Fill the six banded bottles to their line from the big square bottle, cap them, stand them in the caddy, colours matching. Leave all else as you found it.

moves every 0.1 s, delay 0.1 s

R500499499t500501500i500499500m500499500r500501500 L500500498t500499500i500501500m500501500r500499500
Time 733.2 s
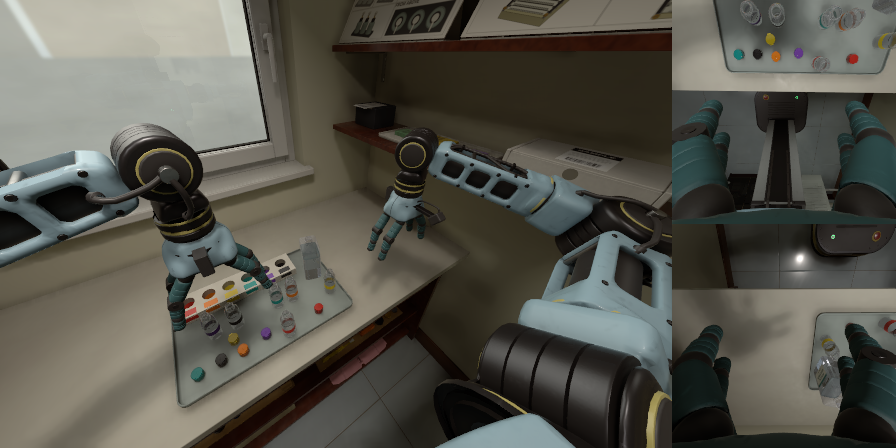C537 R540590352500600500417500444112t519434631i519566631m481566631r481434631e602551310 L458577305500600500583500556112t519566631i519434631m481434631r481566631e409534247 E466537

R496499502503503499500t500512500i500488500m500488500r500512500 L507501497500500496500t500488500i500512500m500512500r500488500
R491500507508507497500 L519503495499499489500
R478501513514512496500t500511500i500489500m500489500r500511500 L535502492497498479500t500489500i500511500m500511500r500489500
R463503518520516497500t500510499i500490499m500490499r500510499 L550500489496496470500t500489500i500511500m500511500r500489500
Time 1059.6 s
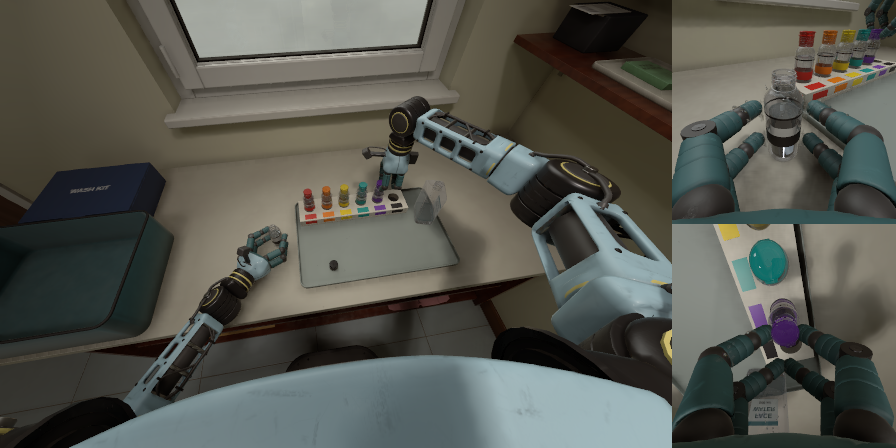C556 R539625370498600504507496600018t519484630i519518631m481506627r481495627e584566306 L455642333541515590591500459041t519529631i519472631m481472631r481528631e410611214 E492556

Rt500516494i499474488m500487493r500513493
Rt500510497i499483493m500496498r500504498
Rt500509497i499484494r500503498
Ri499484494
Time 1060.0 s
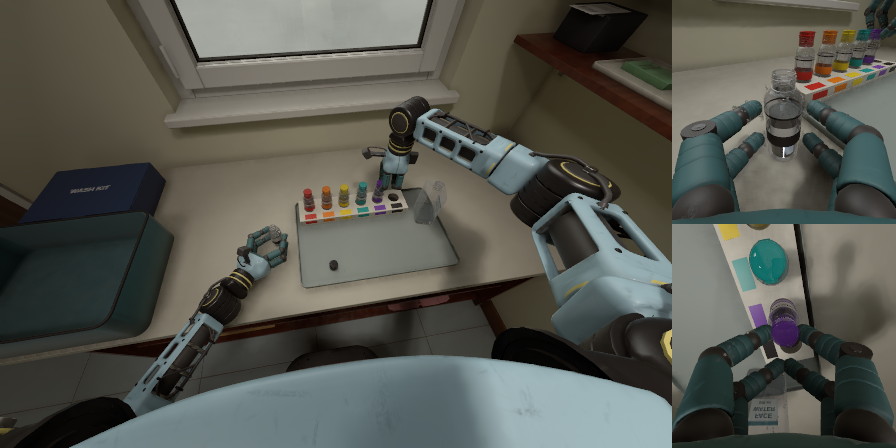C556 R539625370498600504507496600018t519483631i519518631m481506627r481494628e584566306 L455642333541515590591500459041t519529631i519472631m481472631r481528631e410611214 E492556

Ri499484494m500496498
hold
hold
hold
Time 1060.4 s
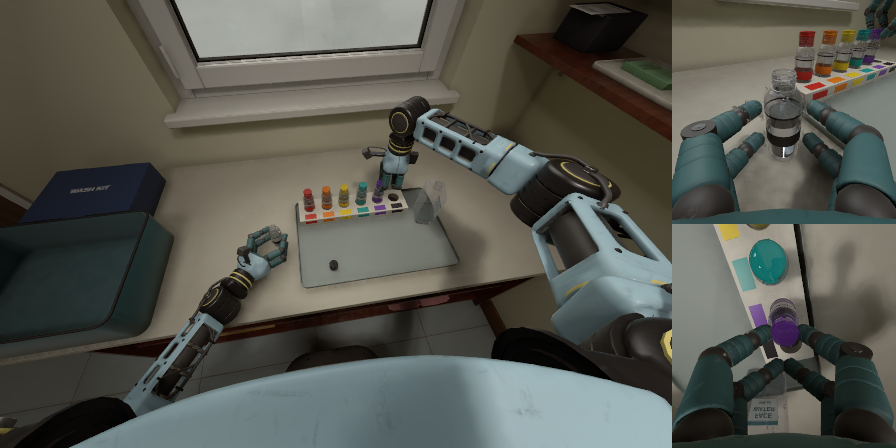C556 R539625370498600504507496600019t519483631i519518631m481506627r481494627e584566306 L455642333541515590591500459041t519529631i519472631m481472631r481528631e410611214 E492556

hold
Rt500509497i500486495 Lt500496499i500503500m500503500r500497500
R500499499t500504499i500494498m500498499r500502499 Lt500495499i500504500m500504500r500495500
Rt500499500i500501500m500501500r500499500 Lt500495500m500504500
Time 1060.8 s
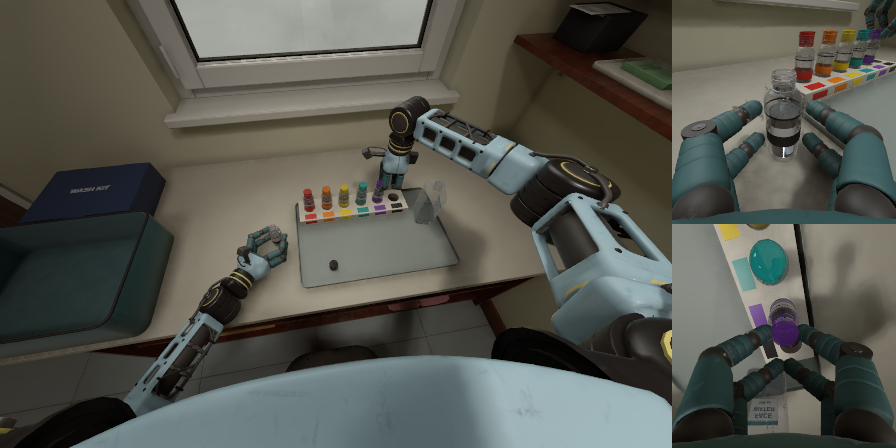C556 R539625370498600504507496600019t519483631i519518631m481506627r481494627e584566306 L455642333541515590591500459040t519528631i519472631m481472631r481528631e410611214 E492556

R500496499t500497500i500503500m500503500r500497500 Lt500496500i500504500m500504500r500495500
R499487498t500495500i500504500m500505500r500495500 Lt500496500i500504500m500504500r500495500
R497476495500499500500t500490500i500509500m500514502r500486502 Lt500495500m500501500
R489472485500492500500t500493500i500507500m500515503r500485503 Lt500497499i500504499m500505499r500495499
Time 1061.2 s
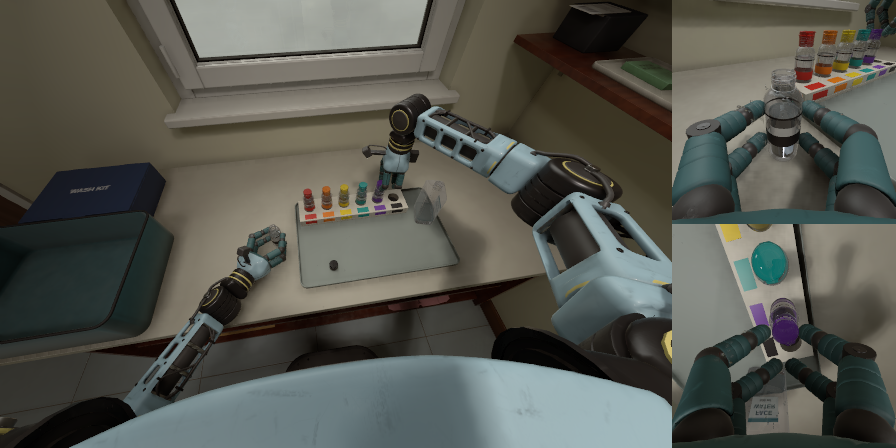C556 R538624370498600504507496600025t519480631i519521631m481509628r481491628e585566306 L455642333541515590591500459031t519523631i519476631m481476631r481523631e410611214 E492556

R478474472500482499500i500503500m500513503r500487503 L500498498t500491497i500515496m500516495r500485495
R464483455500464498500m500509502r500492502 L498489496t500486494i500525490m500526490r500477490
R453491443499448497500r500495501 L498479493t500485494i500526489m500526489r500475489
R448496436499436497500e494500503 L501475494498500501500i500524490m500525490
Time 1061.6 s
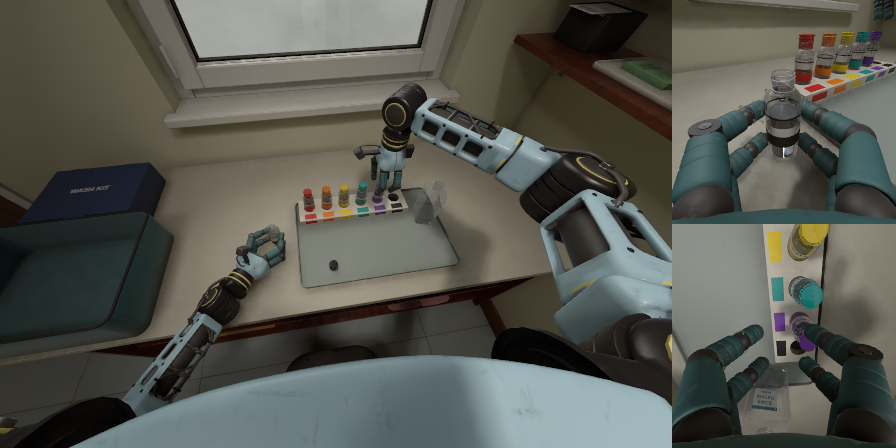C556 R530615360499600504481495598037t519473631i519527632m481524631r481476631e586564305 L454640333541515590591500459027t519521630i519478630m481478631r481521631e409610213 E492556

R448499435498429497500e488499506 L505479496497500501500
R449502436498426498500m500501500 L505487498497500501500
R451506438498426498500 L503493499
R455516443498431499500
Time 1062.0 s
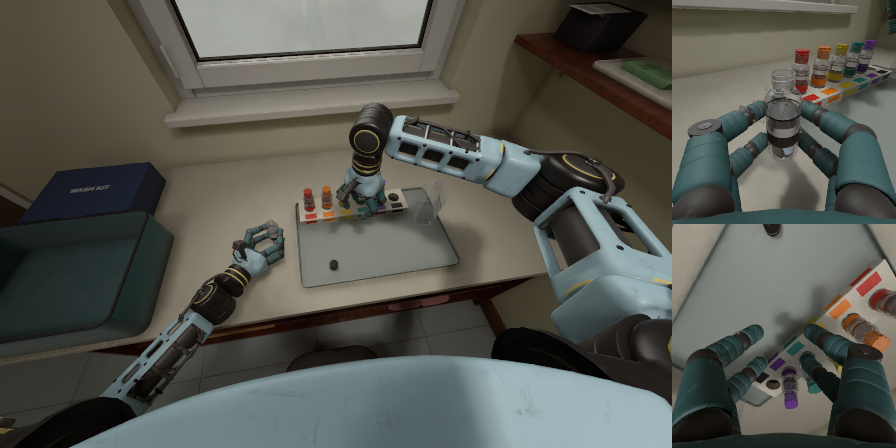C556 R512615339500600503415498553037t519473631i519527632m481526631r481474631e584564307 L456634332540519590591500459026t519520630i519478630m481478630r481520630e402606215 E492556

R461529450498438499500
R470542461498449499500
R478549471498460500500e480518500
R486545481499475500500e485515499
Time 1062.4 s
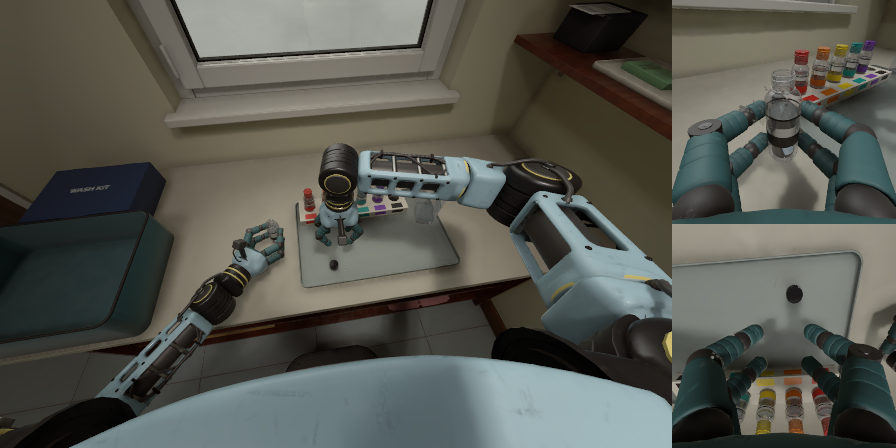C556 R500623325500600501400500491037t519473631i519527632m481526631r481474631e575568309 L456633332540519589591500459026t519520630i519478630m481478630r481520630e401606216 E492556

R491535487
R496521492
R498509496500499501500
R500502498
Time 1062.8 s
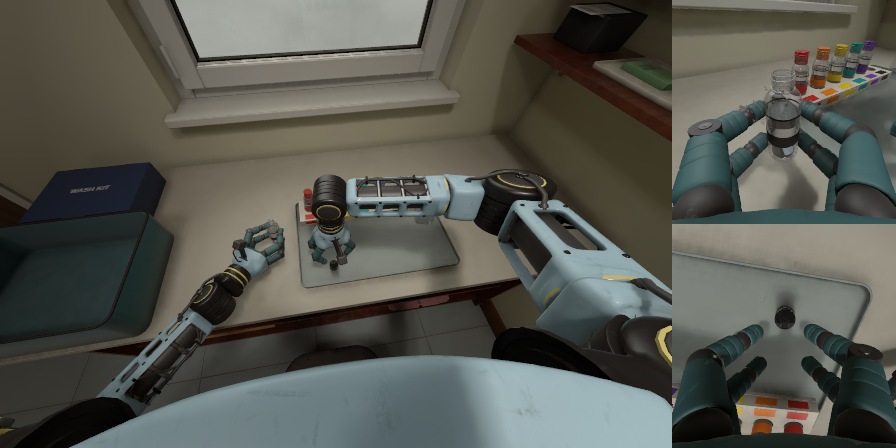C556 R496636320501600500405500469037t519473631i519527632m481526631r481474631e572572310 L456633332540519590591500459026t519520630i519478630m481478630r481520630e402605216 E492556

hold
hold
hold
hold
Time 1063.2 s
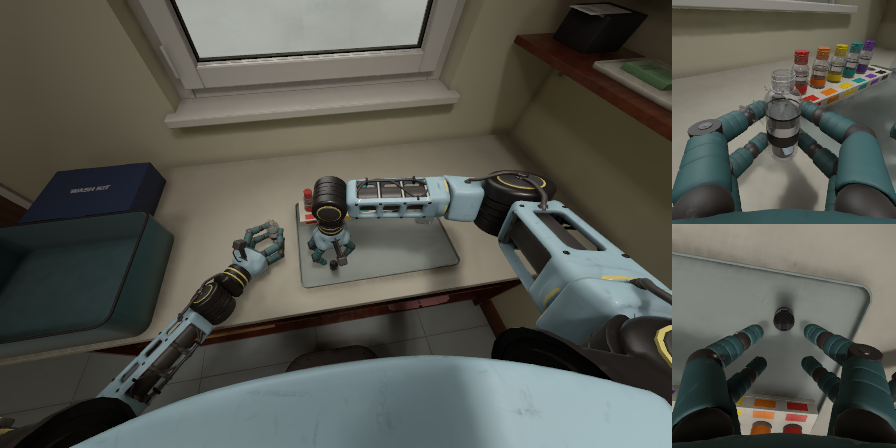C556 R496637319500600500405500469037t519473631i519527632m481526631r481474631e571573308 L456633332541519589591500459026t519520630i519478630m481478630r481520630e401606215 E492556

L502500499
hold
hold
hold
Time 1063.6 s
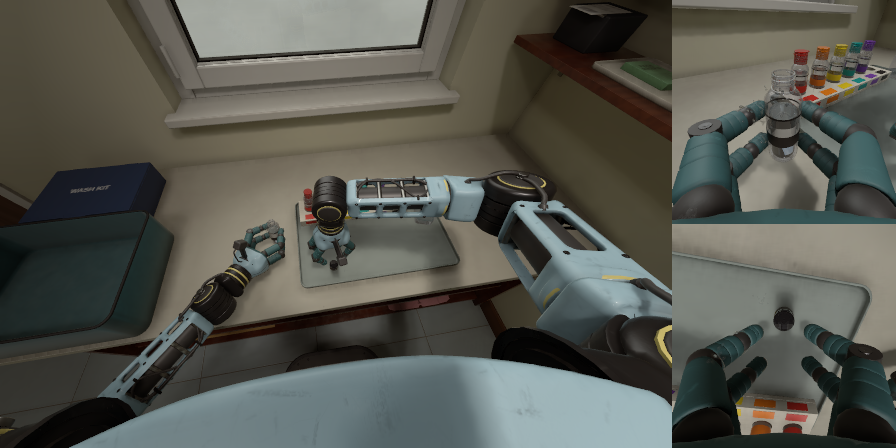C556 R496637319500600500405500469037t519473631i519527632m481526631r481474631e571573309 L456634332541519589591500459026t519520630i519478630m481478630r481520630e401606215 E492556

R501510499
R501519499
R501524499
R501522499
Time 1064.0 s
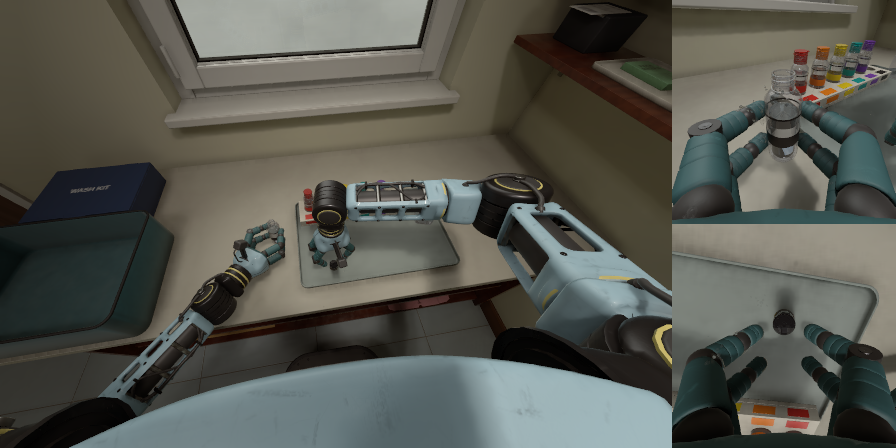C556 R496640320500600500405500469037t519473631i519527632m481526631r481474631e571573309 L456633332540519590591500459026t519520630i519478630m481478630r481520630e402605216 E492556

R500515499
hold
hold
hold
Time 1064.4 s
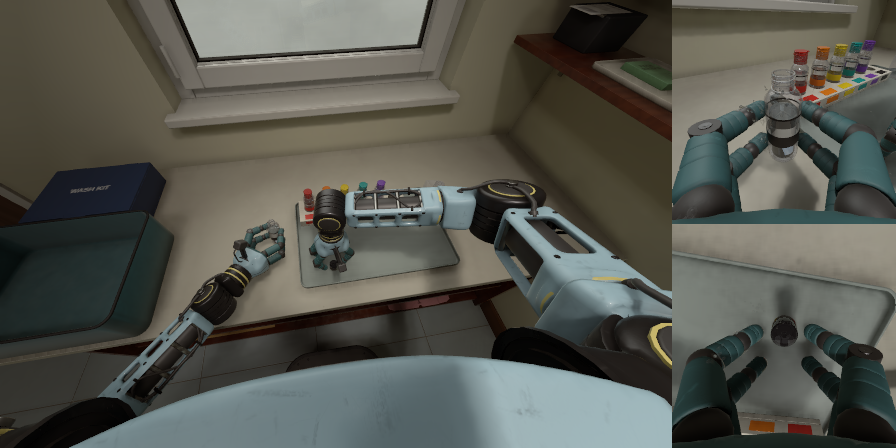C556 R496646319500600500405500469037t519473631i519527632m481526631r481474631e570577307 L456634332541519589591500459026t519520630i519478630m481478630r481520630e401606215 E492556

hold
Rt500511500i500487499m500488500r500512500
R501500499
Rt500512500i500487500m500488500r500512500
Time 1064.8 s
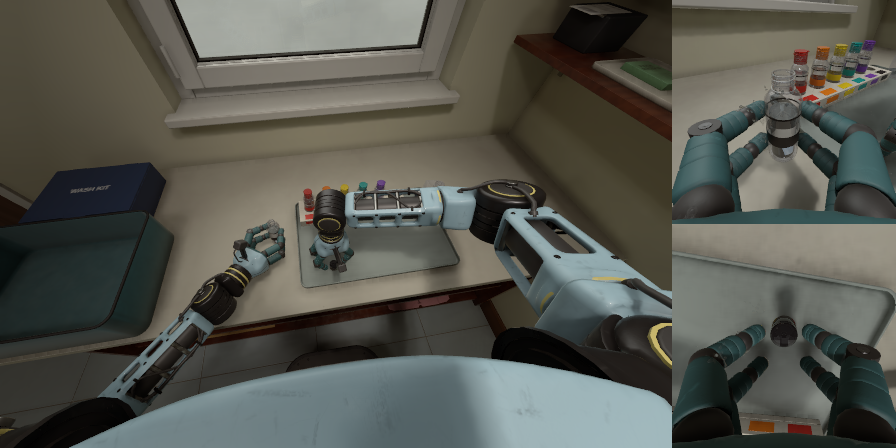C556 R496645320500600500405500469027t519478631i519522631m481522631r481478631e571576309 L456633332540519590591500459026t519520630i519478630m481478630r481520630e402605216 E492556

Rt500502499i500495498m500496498r500504498
Rt500510495i500482492m500486493r500514493
Rt500518491i500470484m500475486r500525486
Rt500522489i500467481m500473484r500527484
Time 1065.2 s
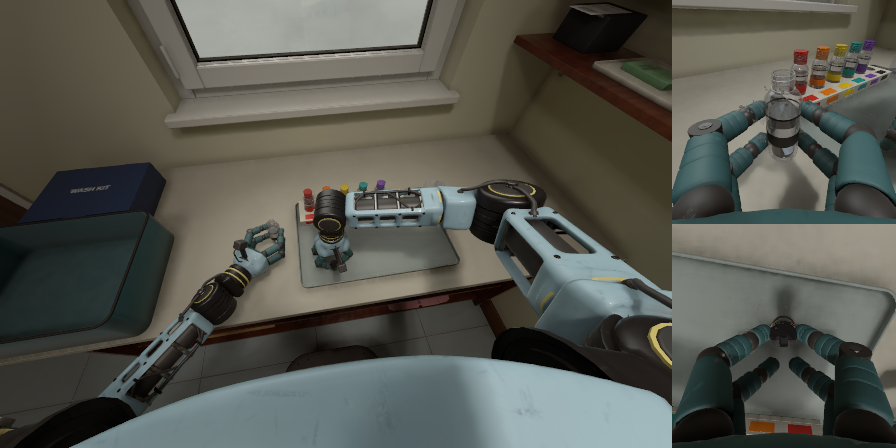C556 R496645320500600500405500469020t519482631i519518631m481513629r481488629e571576309 L456633332540519590591500459026t519520630i519478630m481478630r481520630e402605216 E492556

R500500499i500467481m500480488r500520488
R500501499t500523489i500465479m500479487r500521487
Rt500522490
R501494499
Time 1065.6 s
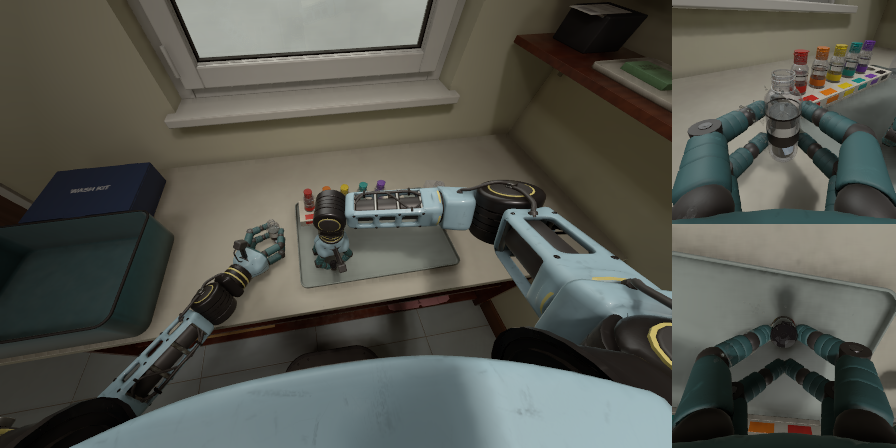C556 R496646320500600500405500469018t519483630i519517631m481505626r481495626e571576309 L456633332540519590591500459026t519520630i519478630m481478630r481520630e402605216 E492556

R500480499
R500462499500499500500
R500445499500497500500
R500442499500484500500 L508499497
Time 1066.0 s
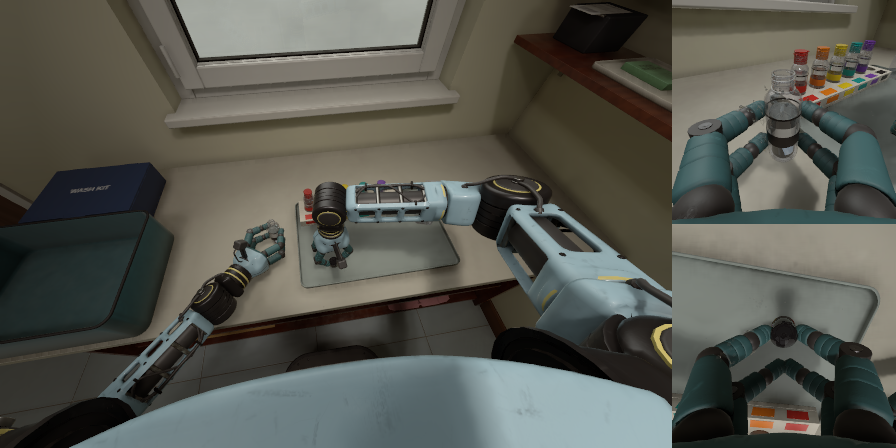C556 R496638319500600500405500468018t519483630i519517631m481505626r481495626e571575308 L456634332541519589591500459026t519520630i519478630m481478630r481520630e401606215 E492556

R500451499500464499500 L520499493
R501465499500446499500 L534499489
R501474499500436499500e500480505 L546499485501500500500
R501479499500433500500e500481504 L553499482t500487496i500524490
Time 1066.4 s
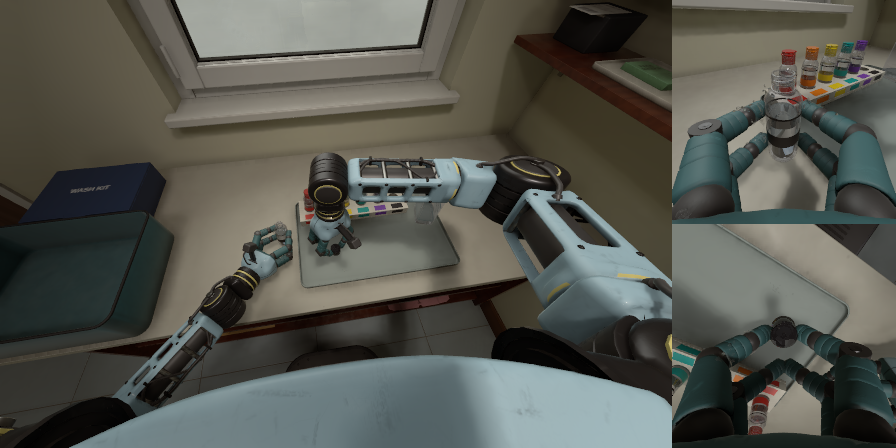C556 R496623319500600500427500431018t519483630i519517631m481505626r481495626e572567310 L463634330540519590591500459026t519520630i519478630m481478630r481520630e404608215 E492556

R500481499500432500500e498482504 L556499481502501500500
R500483499500432500500 L555499482t500485494m500525490r500475489
R500483499500432500500 L553499483
R499483498500432500500 L547499484501500499500e540506489
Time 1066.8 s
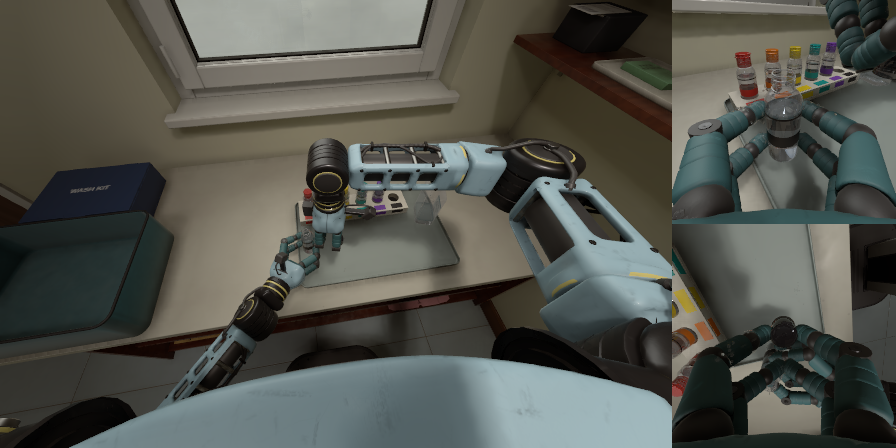C556 R496616319500600500499500400018t519483630i519517631m481505626r481495626e572561312 L482634324541517590591501459026t519520630i519478630m481478630r481520630e418613210 E492556

R498482497500432500500 L537499487e534503490
R496486495500435500500 L525499491
R492493493500440500500
R491503493500454500500
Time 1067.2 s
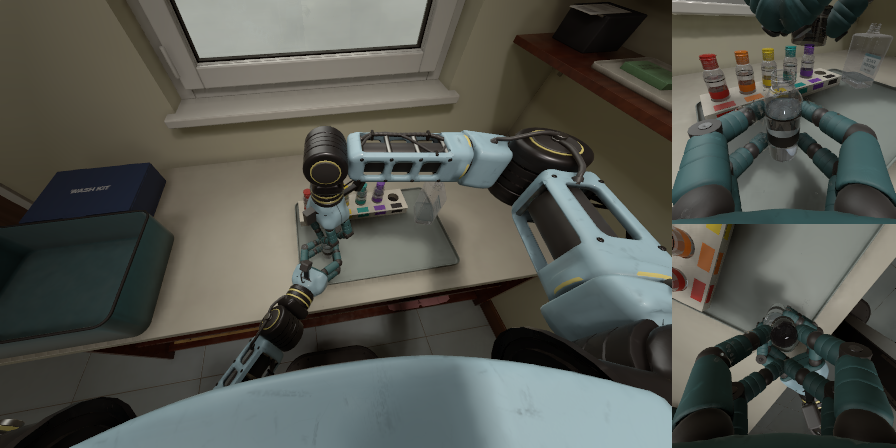C556 R495610319500600500570500429018t519483630i519517631m481505626r481495626e571557314 L494633321540516590591500460026t519520630i519478630m481478630r481520630e431614207 E492556

R493512495500472500500
R497515496500487500500
hold
hold
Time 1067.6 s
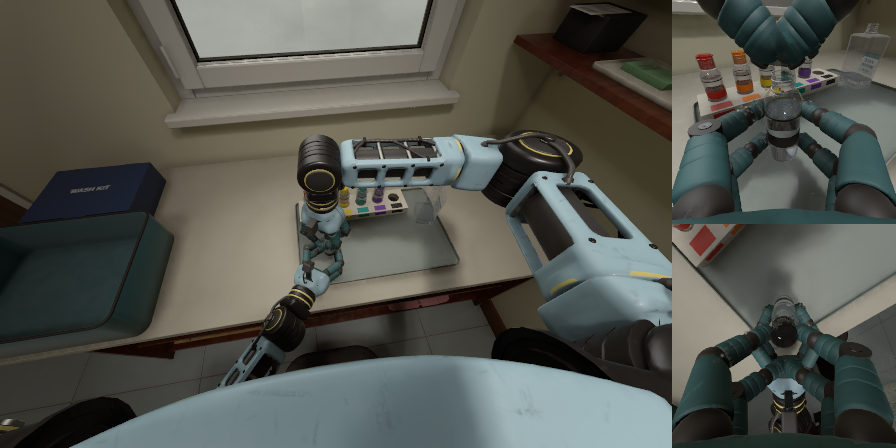C556 R493613317500600500589500455018t519483630i519517631m481505626r481495626e569558314 L495633320540516590591500459026t519520630i519478630m481478630r481520630e432614207 E492556

hold
hold
L500500499
hold
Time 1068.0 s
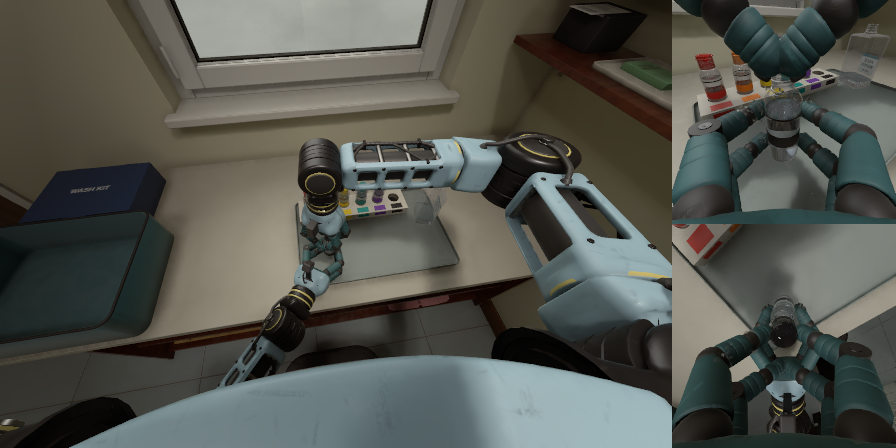C556 R493614317500600500590500456018t519483630i519517631m481505626r481495626e569558314 L495633320540516590591500459026t519520630i519478630m481478630r481520630e432614207 E492556

hold
R500500499
R500501499500500499500
R500503499
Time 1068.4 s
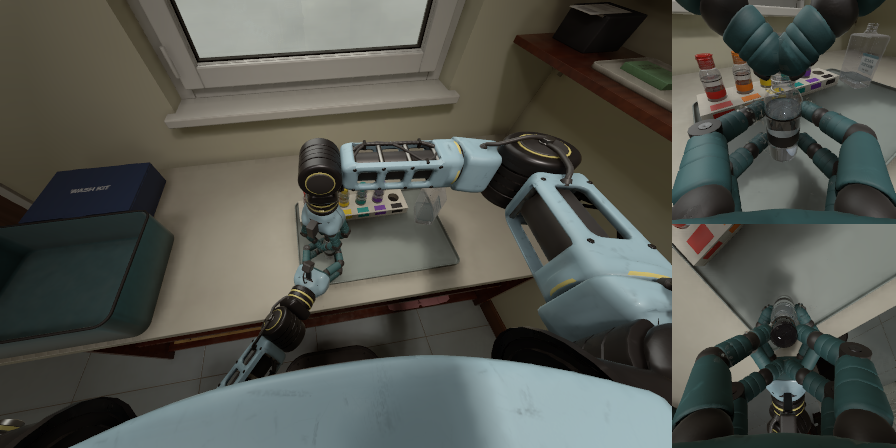C556 R493614317500600500590500456018t519483630i519517631m481505626r481495626e569558314 L495633320540516590591500459026t519520630i519478630m481478630r481520630e432614207 E492556

R500505499
R500506499
R500506499t500522491i500464478
R500506499
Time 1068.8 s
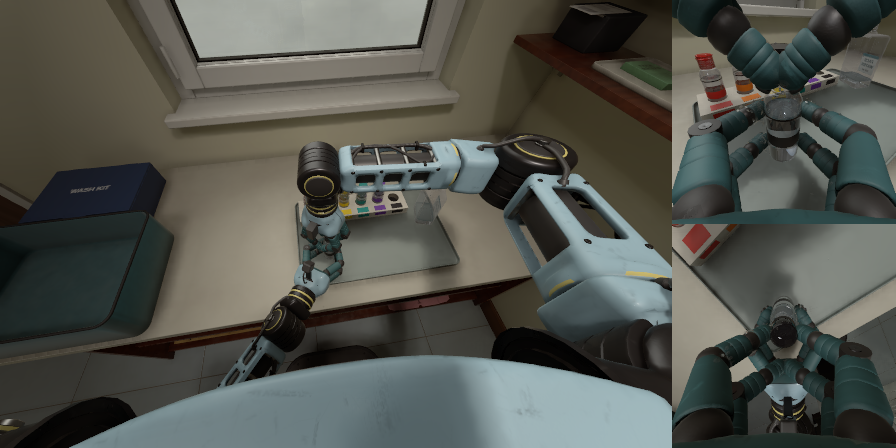C556 R493616317501600500590499456018t519483630i519517631m481505626r481495626e569559314 L495633320540516590591500459026t519520630i519478630m481478630r481520630e432614207 E492556

R500505498
R500505498
R500504499
R501504499
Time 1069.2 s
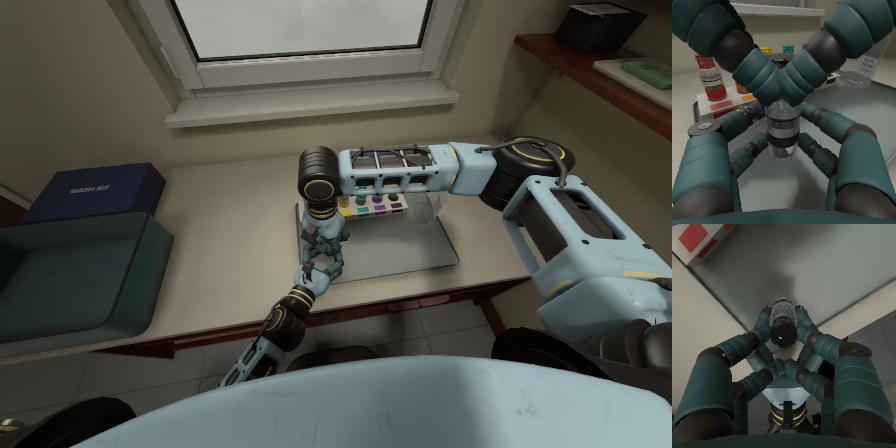C556 R493618317501600500590499456018t519483630i519517631m481505626r481495626e569560314 L495633320540516590591500459026t519520630i519478630m481478630r481520630e432614207 E492556

R500499499 L500499499
hold
hold
hold
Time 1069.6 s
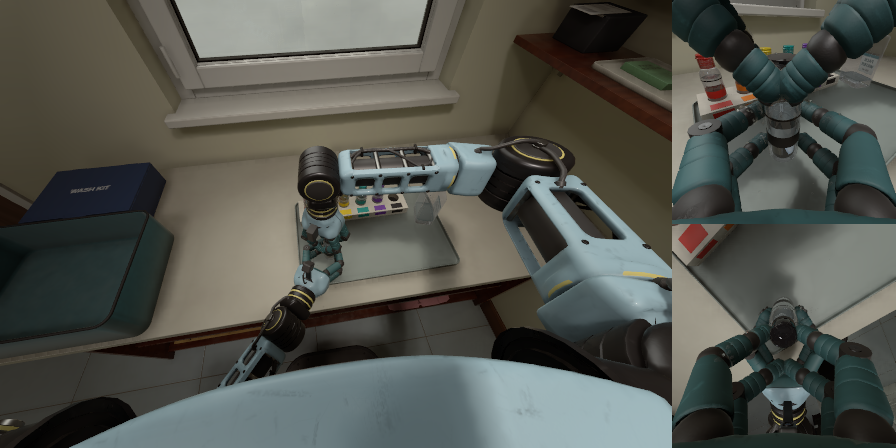C556 R493618317501600500590499456018t519483630i519517631m481505626r481495626e569560314 L495633320540516590591500459026t519520630i519478630m481478630r481520630e432614207 E492556

hold
hold
R499500500500513500500
R497500502500528500500
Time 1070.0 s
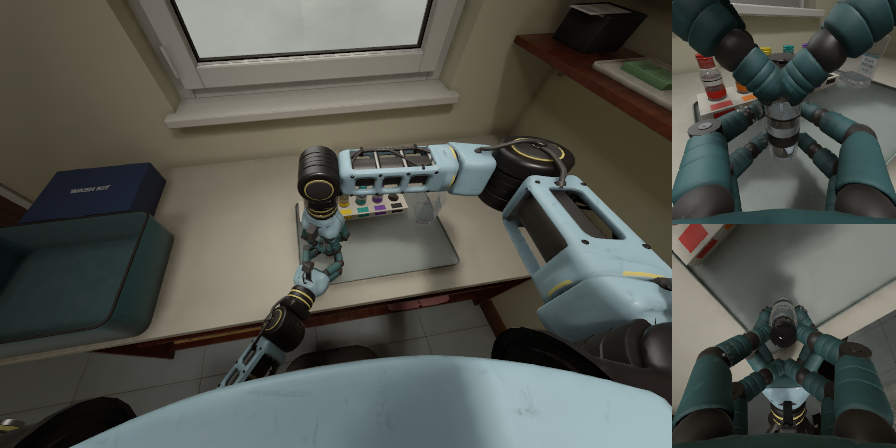C556 R493618317501600500590499455018t519483630i519517631m481505626r481495626e569560314 L495633320540516590591500459026t519520630i519478630m481478630r481520630e432614207 E492556

R494500505501547500500
R493500507501560500500
R494500509501568500500
R496500511501571500500
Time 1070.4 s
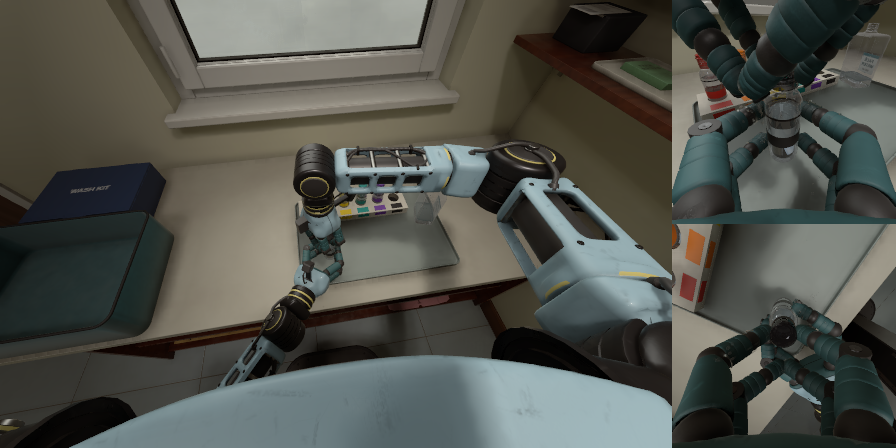C556 R491618319501600500553499415018t519483630i519517631m481505626r481495626e567561314 L495633320540516590591500459026t519520630i519478630m481478630r481520630e432614207 E492556

R499500511501571500500e499505499
R502500511501571500500e501504499
R504500511501572500500e503503499
R506500510501572500500
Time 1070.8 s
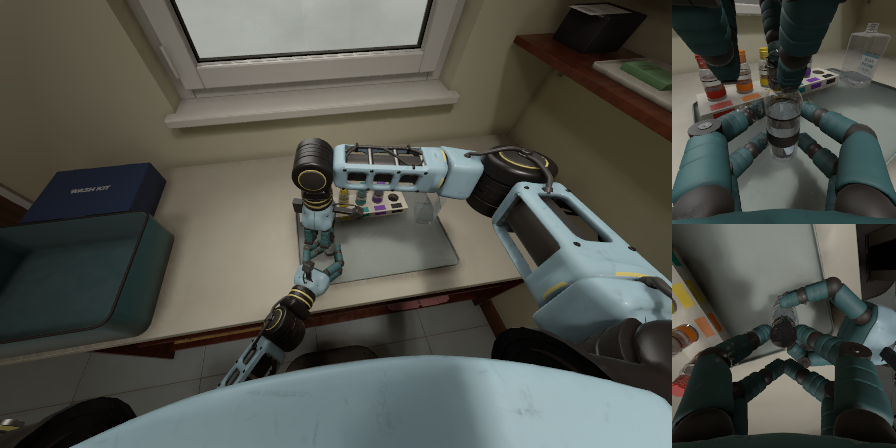C556 R491618323501600500472500404018t519483630i519517631m481505626r481495626e566563313 L495633320540516590591500459026t519520630i519478630m481478630r481520630e432614207 E492556

R508500509501572500500
R510500507501572500500
R512500504501572500500
R513500502501571500500e512507496
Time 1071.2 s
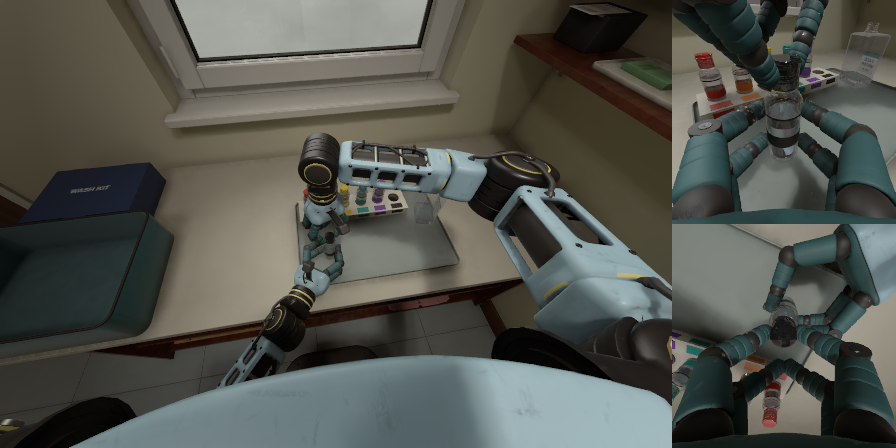C556 R493618326500600500409500458018t519483630i519517631m481505626r481495626e568565313 L495633320540516590591500459026t519520630i519478630m481478630r481520630e432614207 E492556

R513500499501571500500e511506496
R513500496500571500500e511506496
R512500494500572500500
R510500492500572500500
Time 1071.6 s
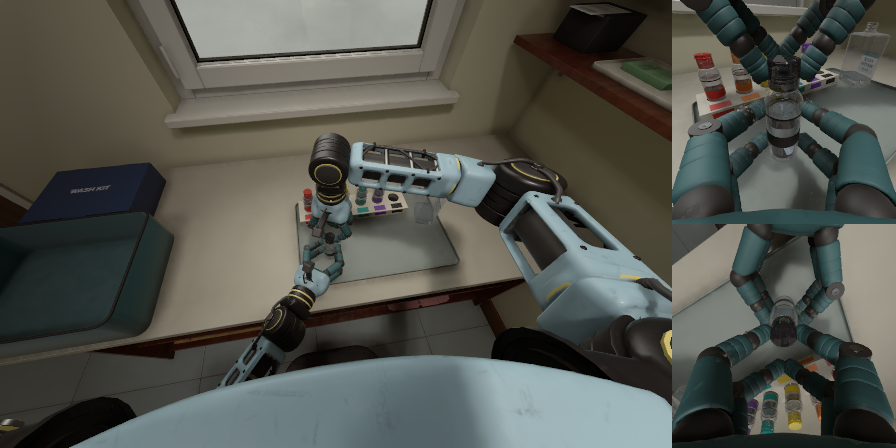C556 R497618326500600500409500540018t519483630i519517631m481505626r481495626e571568311 L495633320540516590591500459026t519521630i519478630m481478630r481520630e432614207 E492556

R508500490500572499500
R506500488500572499500
R504500487500572499500
R502500486500571500500e501511495
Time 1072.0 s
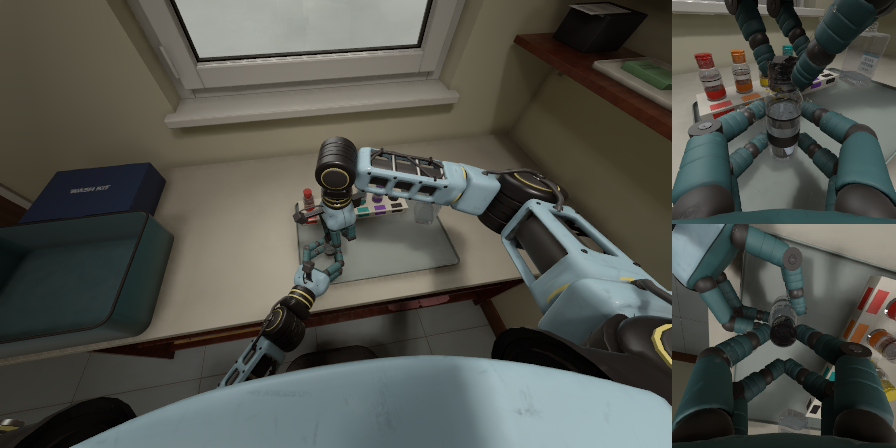C556 R499619323500600500461500592018t519483630i519517631m481505626r481495626e574572308 L494634319541516590591500459026t519521630i519478630m481478630r481520630e431615206 E492556

R499500487500571500500e499510496
R496500488501572500500e496508498
R494500489500572500500e494504500
R492500490500570500500e492503501
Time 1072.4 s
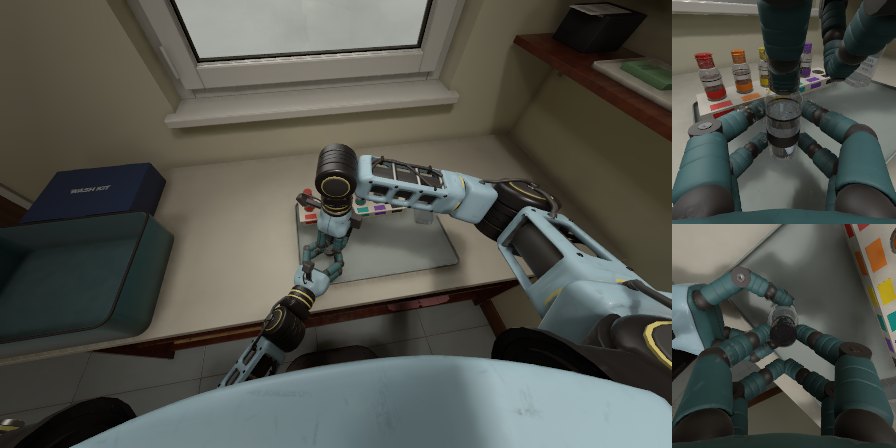C556 R499618319500600500552500586018t519483630i519516631m481505626r481495626e574575308 L495633320540516590591500459026t519521630i519478630m481478630r481520630e432614207 E492556

R492500492500562500500e491504500
R493500494500550500500
R495500496500532500500
hold
